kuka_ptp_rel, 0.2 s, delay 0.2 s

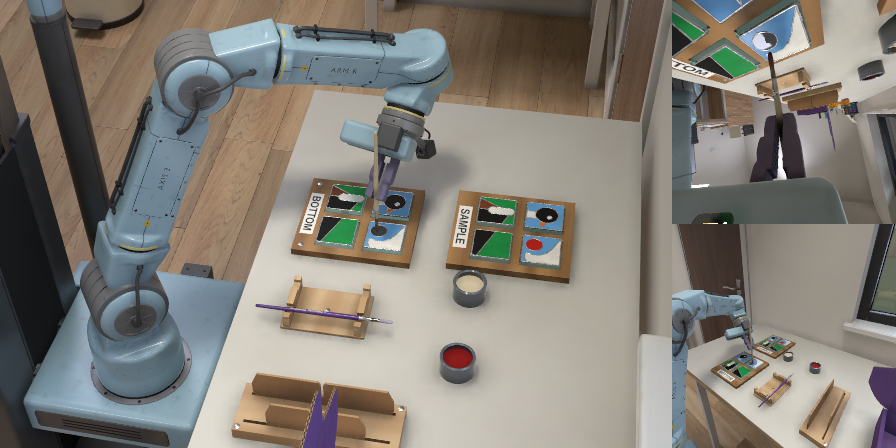R joints -37 18 -11 88 -82 134 80, 447 95 105, -18 -71 -68, 97 -25 0, 6. Torso joints 199. Camera 672 -1070 1193, -17 70 -70, 98 21 -3

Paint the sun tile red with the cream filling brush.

PTP_REL {A1 0.10, A2 0.04, A3 0.07, A4 0.16, A5 0.23, A6 -0.33, A7 0.30}
GRIP(0.0)
